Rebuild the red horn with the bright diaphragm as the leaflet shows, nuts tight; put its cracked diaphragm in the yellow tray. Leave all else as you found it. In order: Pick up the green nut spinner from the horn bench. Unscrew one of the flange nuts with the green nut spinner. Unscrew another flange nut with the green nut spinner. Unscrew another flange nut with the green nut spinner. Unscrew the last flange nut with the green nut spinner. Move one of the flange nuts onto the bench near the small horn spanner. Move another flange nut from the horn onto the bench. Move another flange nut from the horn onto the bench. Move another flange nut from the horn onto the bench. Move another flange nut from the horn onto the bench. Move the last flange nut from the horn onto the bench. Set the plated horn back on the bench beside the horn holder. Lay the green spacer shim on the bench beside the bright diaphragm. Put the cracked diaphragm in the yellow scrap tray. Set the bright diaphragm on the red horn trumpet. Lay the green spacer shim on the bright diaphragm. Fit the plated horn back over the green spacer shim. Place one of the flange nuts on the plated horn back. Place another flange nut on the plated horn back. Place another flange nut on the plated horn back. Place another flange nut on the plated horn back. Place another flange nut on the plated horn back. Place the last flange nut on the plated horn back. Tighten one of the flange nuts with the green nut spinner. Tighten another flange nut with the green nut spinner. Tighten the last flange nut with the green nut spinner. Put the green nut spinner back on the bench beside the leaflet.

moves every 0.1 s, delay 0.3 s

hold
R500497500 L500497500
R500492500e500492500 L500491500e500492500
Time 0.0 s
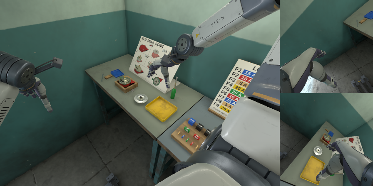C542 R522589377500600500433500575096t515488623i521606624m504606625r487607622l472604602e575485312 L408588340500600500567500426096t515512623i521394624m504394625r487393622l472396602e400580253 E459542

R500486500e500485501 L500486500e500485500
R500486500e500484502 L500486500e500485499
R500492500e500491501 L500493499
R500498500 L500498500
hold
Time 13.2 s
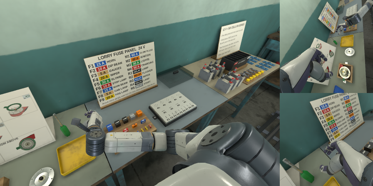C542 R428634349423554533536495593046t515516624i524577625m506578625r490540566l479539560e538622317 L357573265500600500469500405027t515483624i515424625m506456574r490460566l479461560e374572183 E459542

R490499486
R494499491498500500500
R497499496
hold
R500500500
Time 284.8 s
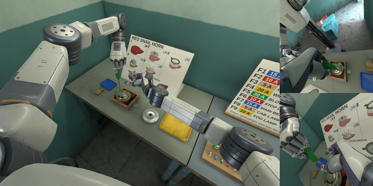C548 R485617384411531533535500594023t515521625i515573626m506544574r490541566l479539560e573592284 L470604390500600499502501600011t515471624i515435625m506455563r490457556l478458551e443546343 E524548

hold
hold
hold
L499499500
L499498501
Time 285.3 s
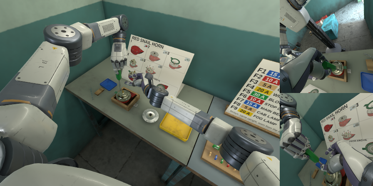C548 R485617384411531533535500594023t515521625i515573626m506544574r490541566l479539560e573592284 L471606389500600499502501600011t515471624i515435625m506455563r490457556l478458551e443546343 E524548

L500499500
L501500500
L500501500
hold
hold
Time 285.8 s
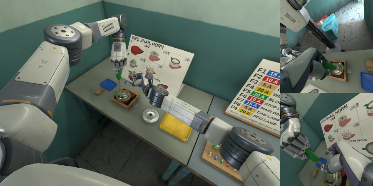C548 R485617384411531533535500594023t515521625i515573626m506544574r490541566l479539560e573592284 L470605390500600499502501600011t515471624i515435625m506455563r490457556l478458551e443546343 E524548

hold
L500499500
hold
hold
L500500500
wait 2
L500501500
L500502500
L500503500
L500503500
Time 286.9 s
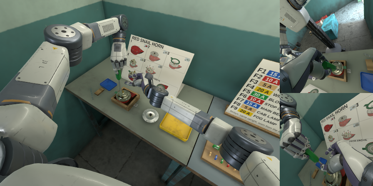C548 R485617384411531533535500594023t515521625i515573626m506544574r490541566l479539560e573592284 L470606390500600499502501600011t515471624i515435625m506455563r490457556l478458551e444547343 E524548

hold
hold
hold
L500500499500490500500t502482495i502517495e494497499
L500500499500478500500t502481494i503518494
L499500500501463500500
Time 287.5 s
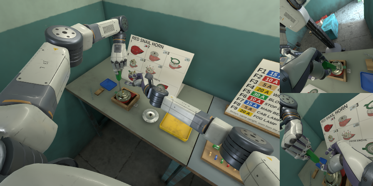C548 R485617384411531533535500594023t515521625i515573626m506544574r490541566l479539560e573592284 L470607390500600499502501600011t515471624i515435625m506455563r490457556l478458551e444547343 E524548

L499500500501453500500e455498492
L499500500500447499500
L499500499500444499500e440493481
L500500500501444500500
L500500500501445500500
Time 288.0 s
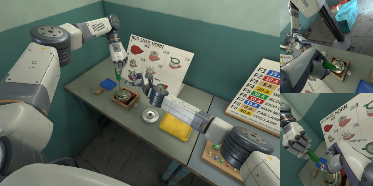C548 R485617384411531533535500594023t515521625i515573626m506544574r490541566l479539560e573592284 L470607390499600500457500590010t515471624i516435625m506455563r490457556l478458551e432546341 E524548

L500499500501444499500e449494471
L499500499501446499500
L500499499501450499500e467490475
L500500500500456500500
L501500500500461500500
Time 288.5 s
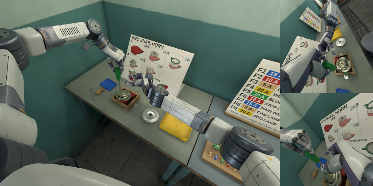C548 R485617384411531533535500594023t515521625i515573626m506544574r490541566l479539560e573592284 L470607390499600500401499514010t515471624i516435625m506455563r490457556l478458551e405543330 E524548

L501500500501464499500
L500500500501466499500e493496493
L499500500500466500500e496504497
R497500501 L500500500499463500500e498511500
R494500503 L500500501500460500500e502515504
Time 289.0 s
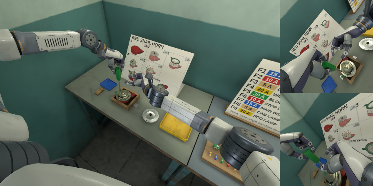C548 R485617384411531533535500594023t515521625i515573626m506544574r490541566l479539560e573592284 L470607390500600500419500441010t515471624i516435625m506455563r490457556l478458551e394538321 E524548

R490500504 L499499502501457500500
R485500506 L499499502500451500500
R479500508 L500499501500447500500
R477500510 L500500500500444501500
R479500509 L500500500500445501500t503482494
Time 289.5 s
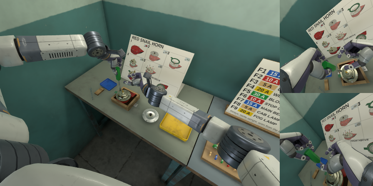C548 R483617385411531533535500594023t515521625i515573626m506544574r490541566l479539560e571592285 L470606390500600500473500404010t515471624i516435625m506455563r490457556l478458551e394542321 E524548

R483500507 L500499500500445501500e545493525
R488500504 L500500500500444501500e548493523
L500499500499444501500
L501499499499444500500e543504516
L501500498499444500500e544495513
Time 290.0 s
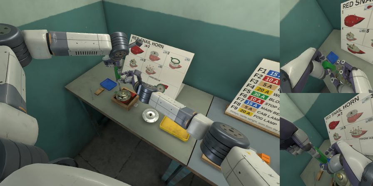C548 R473617389411531533535500594023t515521625i515573626m506544574r490541566l479539560e558591287 L470606390501600500563500422010t515471624i516435625m506455563r490457556l478458551e412541333 E524548

L501499499499451501500e538490508
L500499500500471501500
L500499500500490500500
R499499500
hold
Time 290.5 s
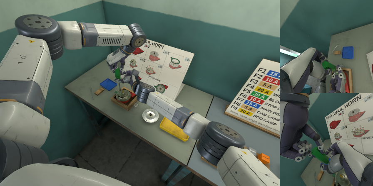C548 R471617389411531533535500594023t515521625i515573626m506544574r490541566l479539560e557591287 L470607389500600500600500508010t516471624i516435625m506455563r490457556l478458551e433539341 E524548

Rt500503500i500497500 Lt503483495i502516495
Rt500506500i500495500 Lt501492498i500508498
Ri500495500 Lt500501500i500499500
Rt500505500i500494500 Lt500503500i501497500
Rt500505500i500494500 Lt500504500i501496500
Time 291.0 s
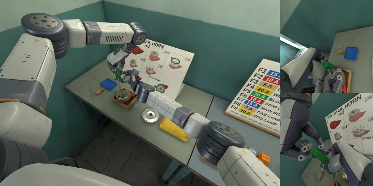C548 R471617389411531533535500594022t515521625i515573626m506544574r490541566l479539560e557590287 L470606389500600500599500516010t516471624i516435625m506455563r490457556l478458551e435539341 E524548

Rt500500499i500494500 Lt500508500i500492500m500501504r500501502l500501501
Rt500502499i500498499 Lt499507500i499494500m500500506r500502506l501502505
Rt500507498i500494498m500500499r500500499l500500499 Lm500500506r500502504l501501504
Rt501513497i501490497m500500497r500500497l501500497 Lt499501500m500500506r500503504l501502504
Rt501515497i502488497 Lm500501505r500502504l500501504
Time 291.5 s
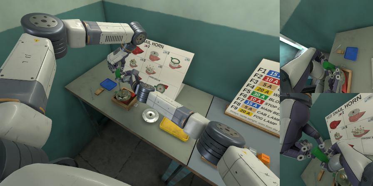C547 R471617389411531533535500594012t515527625i515565626m506544574r490541566l479539560e557590288 L470606389500600500599500516018t516476624i516430625m506456564r490457556l478458551e435539341 E524548

Rm500500497r500500497l501501497 Lm500501504l500501504
Rt501513497i502488496m500500497r500500497l501501497
Ri502487496m500500497 Lr500500502
Rm500500497r500500497l500500498 L500500500500507500500
L500500500500517500500r500499501
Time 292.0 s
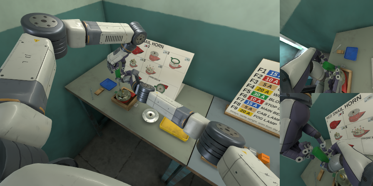C548 R471617389411531533535500594010t515529624i516565626m506544571r490540562l479539557e557590288 L470606389500600500599500516024t515480624i515426625m506457573r490461564l478461558e435539341 E524548

R500500500i501487496m500500497r500501497l500500498 L500500500500531500500r500499501e482492495
L500500501500546500500
Rm500500497l500501498 L500500500500554500500e463489487
L500500500500556500500
Rm500501498r500501499l500501499 L500500500500556499500e454496480
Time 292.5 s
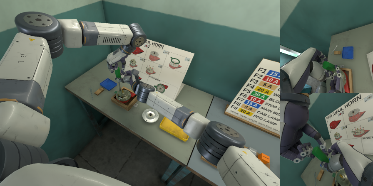C548 R471617389411531533535500594010t515529624i516565625m507544567r490541558l479540553e556590287 L470606389500600500600500493023t515480624i515426625m506457574r490460566l478461559e431537340 E524548

L500500500500557499500
L500500500500557500500
L500501500500556500500e458507474
L500500500500553499500
L500500501500548499500
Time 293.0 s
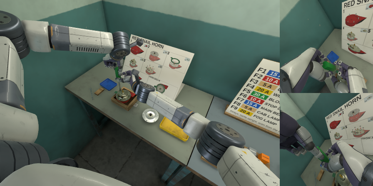C548 R471617389411531533535500594011t515529624i515565625m507545563r490542556l478541551e556590287 L470606390500600500549500413023t515480624i515426625m506457574r490460566l478461559e410535332 E524548

L500500501500544499500
L500500501500540499500
L500500501500537499500e494503495
L500500501500535500500
L499500501500536500500e501514503
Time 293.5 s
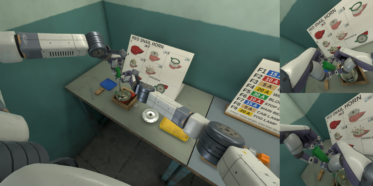C547 R471617389411531533535500594011t515529624i515564625m507545563r490542556l478541551e557590288 L470607390499600500461499408023t515480624i515426625m506457574r490460566l478461559e394539321 E524548

L500500501500538500500e504521506
L499501500500539500500e508523509
L500500500500544500500
L501500499500551500500
L502500500500555499500
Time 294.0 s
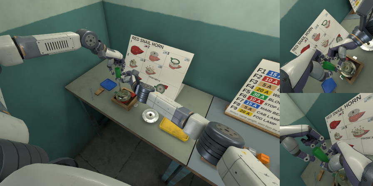C547 R471617389411531533535500594011t515529624i515565625m507545563r490542556l478541551e556591287 L470607390500600500417499445023t515480624i515426625m506457574r490460566l478461559e393545321 E524548

L501501500500556500500
L500500500500557500500
L500500499500556501500e557497527
L500500500500539501500
L500498501500518501500
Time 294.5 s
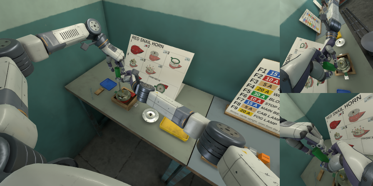C548 R471616389411531533535500594011t515529624i515564625m507545563r490542556l478541551e557590288 L470606390500600500407500536023t515480624i515426625m506457574r490460566l478461559e408551332 E524548

hold
hold
hold
L501500500
hold
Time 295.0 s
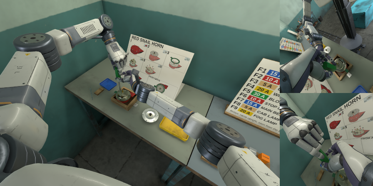C547 R471616389411531533535500594011t515529624i515564625m507545563r490542556l478541551e556590288 L470606389501600500439501579023t515480624i515426625m506457574r490460566l478461559e424550339 E524548

hold
R500500500
hold
hold
hold
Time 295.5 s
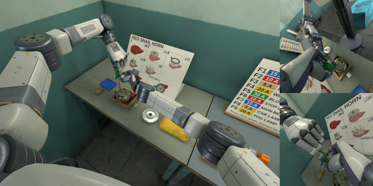C547 R471616389411531533535500594011t515529624i515564625m507545563r490542556l478541551e557590288 L470606389500600500439500579023t515480624i515426625m506457574r490460566l478461559e424550339 E524548

Rt500507498i501492498 Lt501495500i500505500
Rt500501500i500499500
Rt500498500i500502500 Lt500495500i500505500
Rt500497500i500504500 Lt500496500i500505500
Rt500493500i500507500m500500502r500499501l500500501 Lt500496500i500505500
Rm500499505r500499502l501498503 Lt500496500i500505500
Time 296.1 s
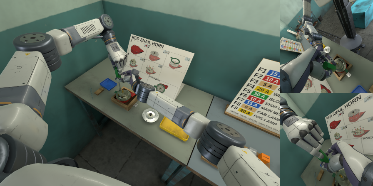C548 R471616389411531533535500594012t515527625i515565626m507545563r490542556l478541551e557590288 L470606389500600500439500579017t515476624i515430625m506457574r490460566l478461559e425550339 E524548

Rm500500506r500499506l501498505 Lt500498500i500503500
Rt500499500m500500506 Lt500496499i500505499
Rm500500505 Lt500491497i501509497m500500497r500500497l501499498
Rm500499504r500500502l500500502 Lt501487496i502513496
Rm500499503r500500502 Li502512496m500500497r500500497l501499497
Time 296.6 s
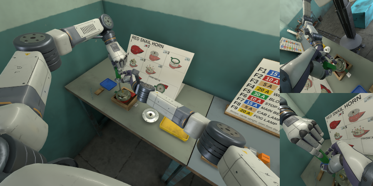C548 R471616389411531533535500594023t515521625i515573626m507544569r490541561l479539555e557590288 L470606389500600500439500579012t515473625i515434626m507457574r490460566l478461559e425550339 E524548

R500500500l500500502 L500500500t501487497m500500497r500500497
Rr500500502l500500502 Lm500500497l500500498
Lm500500497r500500497l500500498
Rr500500502 L500500500500497500500
L500500500500488500500m500500497r500500497l500499498
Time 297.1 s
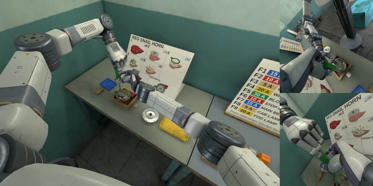C548 R471616389411531533535500594022t515521625i515573626m507543574r490541564l479539558e557590288 L470606389500600500439500579011t515472624i516436625m507457570r491460562l479460556e425550339 E524548

L500500500500475500500
L500500500500459500500m500500497r499499498l500499498
L500500500500448500500e449496475
L499500500500443500500
L500500500501445499500t502487497m500499499r500499499l500499499
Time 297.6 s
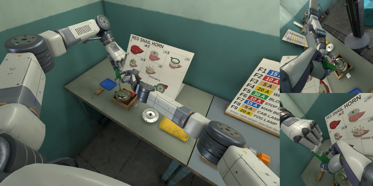C548 R471617389411531533535500594022t515521625i515573626m507543574r490541566l478539559e557590287 L470606389500600500422500562010t515472624i516436625m507457565r491460558l479459553e419550337 E524548

Re501500500 L500500501501449499500e465490475
L501500501501454499500
L500500501500457499500m500499499r500499499
L500500500500460499500
L500501500500462500500e494492494
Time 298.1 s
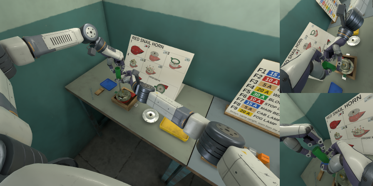C547 R471617389411531533535500594022t515521625i515573626m507543574r490541566l478539559e557590288 L470606390499600500404499474011t515471624i516436625m507456563r490458557l478458551e397548325 E524548

L500501500500462500500
L500501501500461500500e503490502
L499500502500459500500
L499500502500455500500
L499500502500450500500
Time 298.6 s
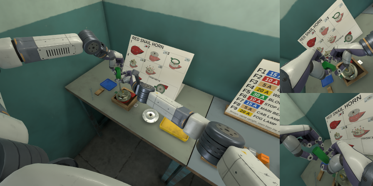C547 R471617389411531533535500594022t515521625i515573626m507543574r490541566l478539559e557591288 L470607390500600500443500418011t515471624i516436625m507455562r490458556l478458551e392544320 E524548

L499500501500446500500e532494524
R500500500 L499500501500443501500
L499500500500442501500e545493527
L500500499500443501500
L499500499500443501500
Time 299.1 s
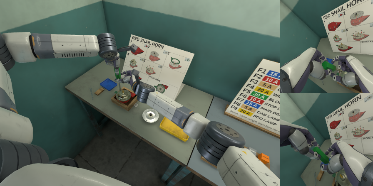C547 R471617389411531533535500594022t515521625i515573626m507543574r490541566l478539559e557590288 L470607390501600500524499403011t515471624i516436625m507455562r490458556l478458551e401541327 E524548

L499500499499442501500e545503518
L500501499499442500500e545499515
L500501498499443500500e544493512
L501500498499459501500
L500499499500480501500
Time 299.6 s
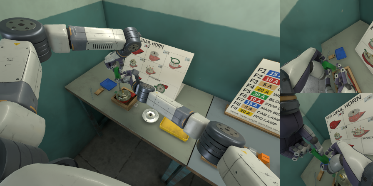C548 R471617389411531533535500594022t515521625i515573626m507543574r490541566l478539559e557590288 L469606390500600500595500470011t515471624i516436625m507455562r490458556l478458551e422540338 E524548

hold
L499500500
hold
R500500500
Rt500503500i500497500 Lt503489497i501511497r500499500
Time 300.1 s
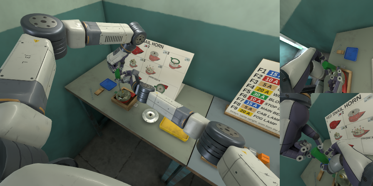C548 R471617389411531533535500594022t515521625i515573626m507543574r490541566l478539559e557590287 L469606389500600500599500517011t515471624i516436625m507455562r490458556l478458551e435539341 E524548

Rt500506500i500494500 Lt501495499i500505499
Ri500494500 Lt500501500i500499500r500501500
Rt500505500i500494500 Lt499503500i500498500r500501500
Rt500502500i500494500 Lt499504500i500496500
Rt500500499i501494500 Lt499508500i500492500m500501504r500501502l500501501
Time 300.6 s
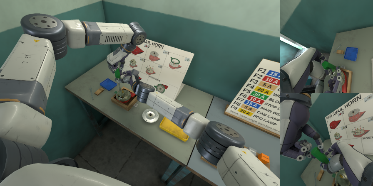C548 R471617389411531533535500594016t515525625i515569626m507543574r490541566l478539559e556590287 L469606390500600500599500517012t516472624i515435625m507455562r490457556l478458551e435539341 E524548

Rt500503499i500497499 Lt500506500i500494500m500501506r500501506l501502505
Rt501509498i501494498m499500499r500500498l500500499 Li500496500m500500506r500501506l500501503
Rt501515497i501490497m500500497r500500497l501500497 Lm499500506l500502505
Rt501515496i502488496 Lm499500505r500500502l500500503
Ri502487496m500500497r500500497l501501497 Lm500501504r500500502l500500502
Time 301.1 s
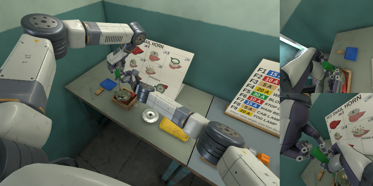C548 R471617389411531533535500594013t515526624i515564626m507543574r490541566l478539559e556590287 L469606390500600500599500517023t515480624i515427625m507456567r490459560l479459554e435539341 E524548

Rt501513497m500500497r500500497l501501497 Lm500500502r500500502l500500502
Rm500500497 Lm500500502r500500502
Rm500500497r499500497l500500498 L500500500500507500500r500500502
L500500500500517500500l501501501e491493497
Rm500500497r500501497l500500498 L500500500500532500500
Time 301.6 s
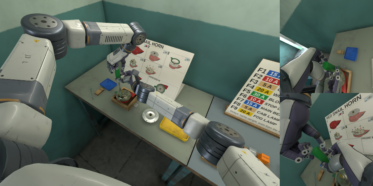C548 R471617389411531533535500594010t515528624i515564625m507543569r491541561l479540555e556590287 L469606390500600500599500517024t515480624i515426625m506456573r490459564l478460558e435539341 E524548

L500500500500546499500
Rm500500497r500501498l500501498 L500500500500554500500e463489487
L500499500500556500500
L501499500500556500500
Rm500501499r500501499l500501500 L501500500500557500500e455500478
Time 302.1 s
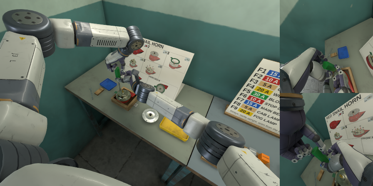C548 R471617389411531533535500594010t515528624i515564625m507544565r490541558l479540552e556590288 L469607390500600500594500465024t515480624i515426625m506456574r490460566l479461560e427536339 E524548

L501500500500557500500
L500500500500557500500
L500501500500553499500
L500500501500548499500e473508480
L500500501499543499500
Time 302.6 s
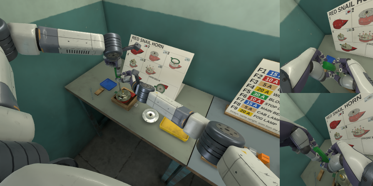C548 R471617389411531533535500594011t515528624i515564625m507544563r490542556l478541551e556590288 L470606390499600500521500402024t515480624i515426625m506456574r490460566l479461560e406535329 E524548

L500500501500540499500
L500500501500537499500
L499500501500535500500
L499500501500536500500e501514503
L500500500500537500500e504520506
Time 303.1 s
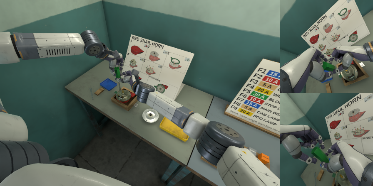C548 R471617389411531533535500594011t515528624i515564625m507545563r490542556l478542551e556590287 L470607389500600500443500418024t515480624i515426625m506456574r490460566l479461560e393539320 E524548

L500500500500539499500e508522509
L500500500500544500500
L500500500500551500500
L501500500500555500500
L501501499500557500500
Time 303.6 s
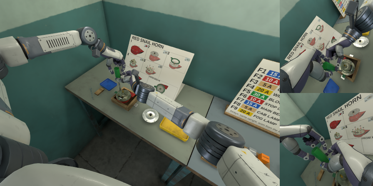C547 R471617389411531533535500594011t515528624i515564625m507545563r490542556l478542551e556590288 L470606390500600500405500469024t515480624i515426625m506456574r490460566l479461560e394546322 E524548

L501500499500557500500
L501500499500556500500e557499527
L500499500500539501500
L500498501500518501500
hold
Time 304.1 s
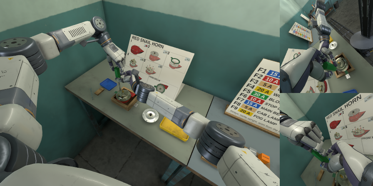C548 R471617389411531533535500594011t515528624i515564625m507545563r490542556l478542551e557590288 L470606389501600500421501562024t515480624i515426625m506456574r490460566l479461560e414551335 E524548

hold
hold
hold
L501500500
L501500500
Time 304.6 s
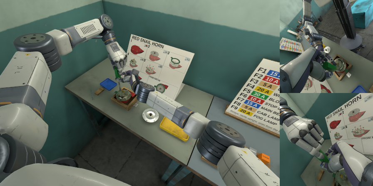C547 R471617389411531533535500594011t515528624i515564625m507545563r490542556l478542551e557590288 L470606389501600500439501579024t515480624i515426625m506456574r490460566l479461560e425550339 E524548

hold
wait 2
Rt501511497i502489497 Lt500496500i500503500
Rt501505499i501495499 Lt500495500i500505500
Rt500499500i500501500 Lt500495500
Rt500497500i500503500 Lt500496500i500505500
